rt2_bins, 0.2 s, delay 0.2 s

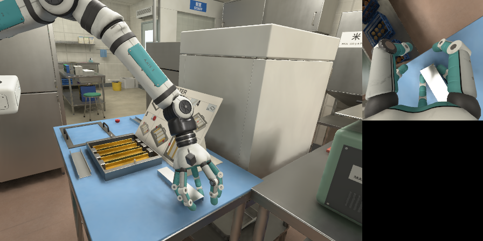R 546 -527 33, 1 -50 -87, -2 87 -50, 76, tips 0 -47 146, 44 -14 147, 26 37 146, -27 37 146, -44 -14 147. Base. Camera 221 -859 408, 56 77 -32, 82 -58 4

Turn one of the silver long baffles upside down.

0 128 126 130 128 128 128 106 128 128 128 128 128 128 130 129 128 127 128 128 128 128 128 128 128 128
